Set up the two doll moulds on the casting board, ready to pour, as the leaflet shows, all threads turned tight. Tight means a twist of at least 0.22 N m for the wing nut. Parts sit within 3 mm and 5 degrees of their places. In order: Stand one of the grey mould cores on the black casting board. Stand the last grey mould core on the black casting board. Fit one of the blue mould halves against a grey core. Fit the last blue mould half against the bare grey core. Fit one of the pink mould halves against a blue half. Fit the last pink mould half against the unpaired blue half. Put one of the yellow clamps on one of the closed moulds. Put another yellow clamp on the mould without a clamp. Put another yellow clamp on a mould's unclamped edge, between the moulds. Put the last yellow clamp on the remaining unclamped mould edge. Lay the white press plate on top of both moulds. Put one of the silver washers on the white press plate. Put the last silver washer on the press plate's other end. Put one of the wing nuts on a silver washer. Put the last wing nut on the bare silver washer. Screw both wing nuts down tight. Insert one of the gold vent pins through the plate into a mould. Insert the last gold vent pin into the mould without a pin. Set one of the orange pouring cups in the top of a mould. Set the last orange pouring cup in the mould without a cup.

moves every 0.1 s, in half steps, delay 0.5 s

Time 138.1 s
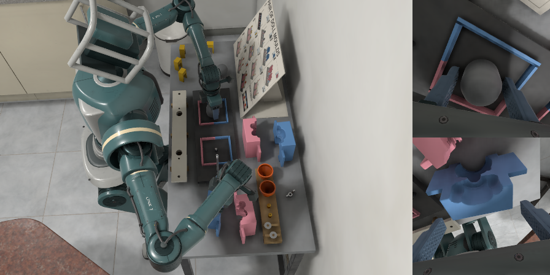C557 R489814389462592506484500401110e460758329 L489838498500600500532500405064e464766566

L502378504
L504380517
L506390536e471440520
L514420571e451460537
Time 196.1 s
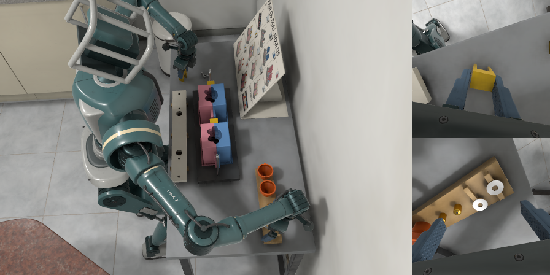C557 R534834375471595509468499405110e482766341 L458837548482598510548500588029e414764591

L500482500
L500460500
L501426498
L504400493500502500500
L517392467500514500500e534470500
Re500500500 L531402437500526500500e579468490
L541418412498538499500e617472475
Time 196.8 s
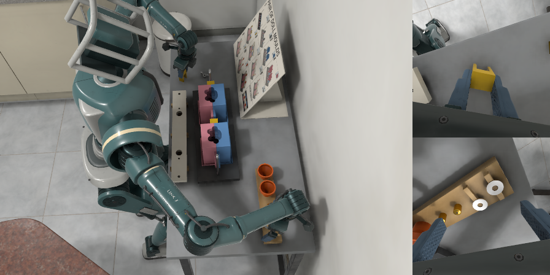C557 R534834375471595509468499405110e482766341 L458836548481598510548500588028e414764591

L547432399498542499500e633472462
L551442392498546499500e638468446
L553450388497548500500e632452428
L556462385497550500500e622448412
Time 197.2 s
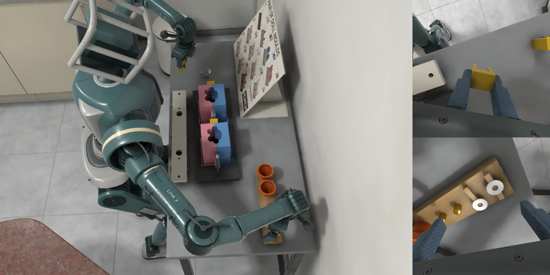C557 R534834375471595509468499405110e482766342 L459817545483598511551500586028e414759591

L556470383498550499500e610440399
L556486383501550498500e598450391
L557496381503550500500e589470387
L553512388502548501500e576496386
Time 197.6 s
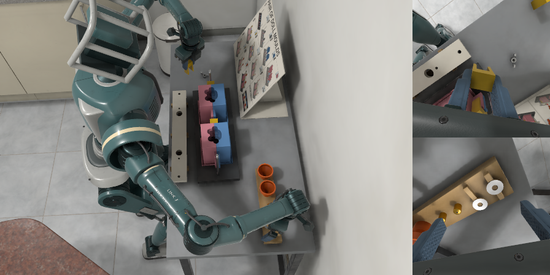C557 R534834375471595509468499405110e482765342 L469802526488598515574499567028e441753584

L549524400500542500500e559510401
L532536436500528500500
L516538472500514500500
L505526494
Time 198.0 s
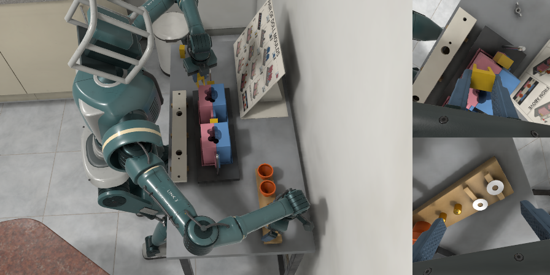C557 R534834375471595509468499405110e482766341 L480796502493598519593499536028e465741563

hold
hold
hold
L499508502
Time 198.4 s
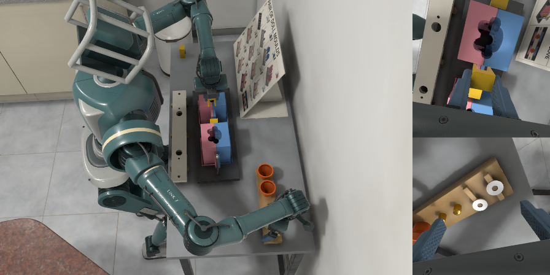C557 R534835375471595509468499405110e482765342 L490799482498598522600500508028e477742543

L499516502
L499526502
L499532502
L500532500
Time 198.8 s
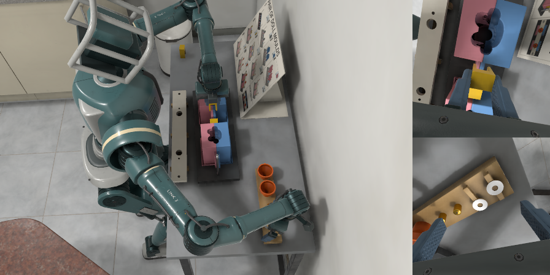C557 R534834375471595509468499405110e482766342 L490803481499598521600500506028e478744542

L500524500
L500522500
L500524500
L500530500
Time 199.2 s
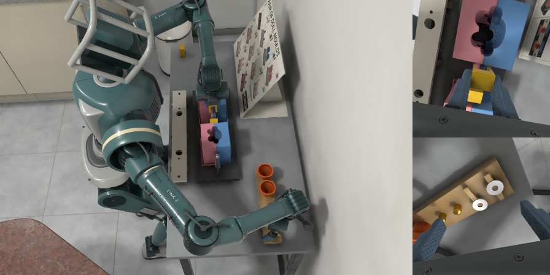C557 R534834375471595509468499405110e482766342 L490807481498598522600500507028e478745543

L500534500
L500532500
L500524500
L500516500
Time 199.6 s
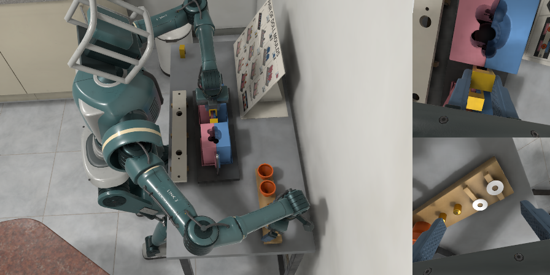C557 R534834375471595509468499405110e482766342 L490812481499598522600500507028e479749542

L500508500
L500504500
hold
hold
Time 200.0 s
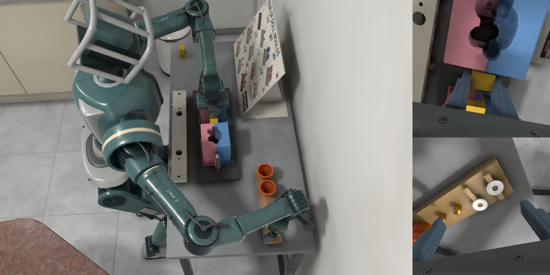C557 R534834375471595509468499405110e482766342 L490819481498598522600500507028e479752542

L500504500500500500513
L500502500
hold
L500494500
L500484500
L500470500
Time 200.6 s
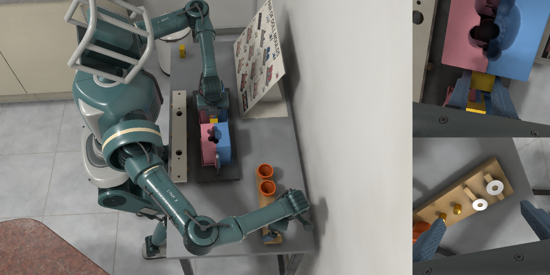C557 R534834375471595509468499405110e482765342 L490820481498598521600500507028e479753542

L499438502500498500500
L497414513498494499500
L486416545498482496500
L475438580497468495500
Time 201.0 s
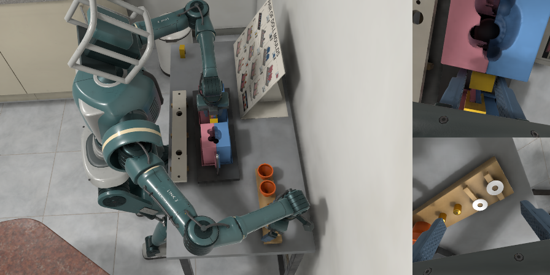C557 R534834375471595509468499405110e482766342 L490820481499598521600500507041e479753542

L467458605494458492500
L464470613494456492500e411486613
L462478614494454492500
L464484616495454493500
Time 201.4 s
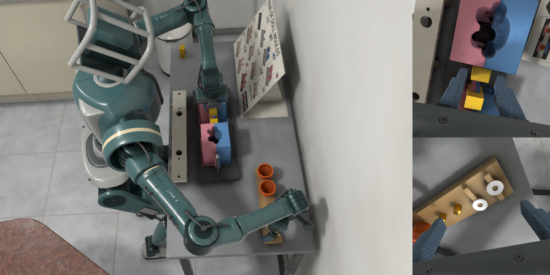C557 R534834375471595509468499405110e482765342 L490808482499598521600500508041e478747544

L464494618495452493500
L463506617495452493500
L462520614494454495500
L464532613495454496500
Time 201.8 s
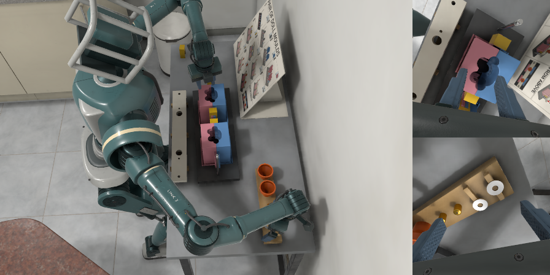C557 R534834375471595509468499405110e482766342 L484798502499599516594495534041e464742564

L465542611495456496500
L466550607495456496500
L469558604494458498500
L468564601494460498500
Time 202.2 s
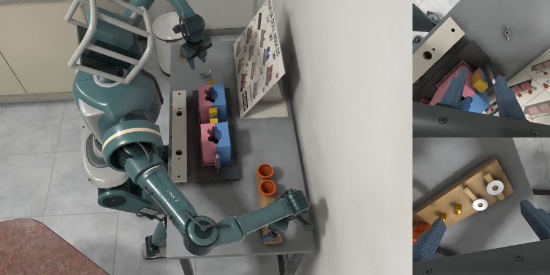C557 R534834375471595509468500405110e482766341 L476796526500599512576493564041e438746584

L470566599496460499500
L469566597497460497500
L472566591497462497500
L474560582496468499500
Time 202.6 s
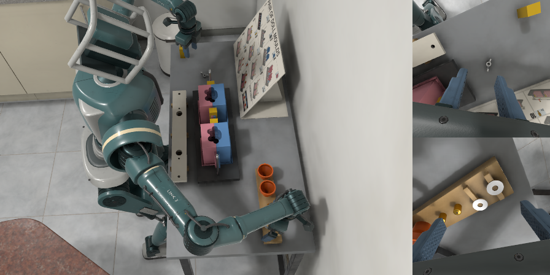C557 R534834375471595509468500405110e482766341 L468804549500600507552494585041e410754591

L480544562497476500500
L488528539498484499500e487506494
L496512517e493506496
Le498504499
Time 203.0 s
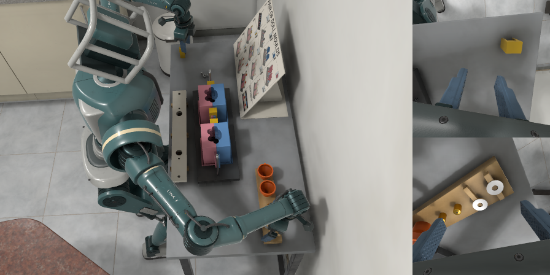C557 R534834375471595509468500405110e482766341 L462818569500600503525498597041e391758589

L500500500
hold
L500502500
L501508498
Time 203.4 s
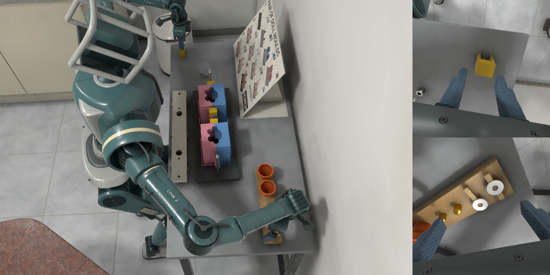C557 R534834375471595509468499405110e482766341 L457828583500600500506500600041e384759588

L501516498
L500528500
L500534500
L500532500
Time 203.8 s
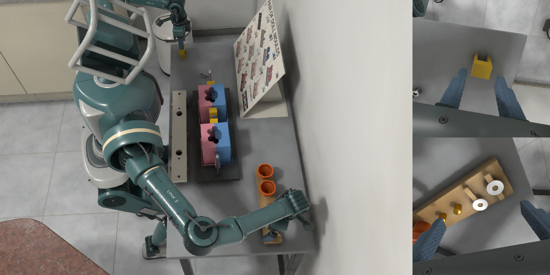C557 R534834375471595509468500405110e482766341 L457829583500600500506500600041e384759588

L500524500
L500512500500498500500
hold
hold
